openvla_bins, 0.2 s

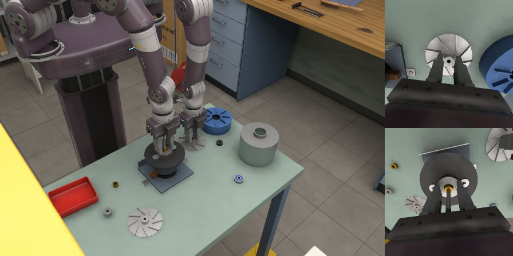R -91 59 1089, -2 75 66, 77 -41 49, 35. L 0 32 1268, -2 75 66, 77 -42 49, 26. Base. Camera 886, 2 -75 -66

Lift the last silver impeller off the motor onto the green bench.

128 129 129 128 128 129 17 128 128 128 128 127 127 97 128 128 128
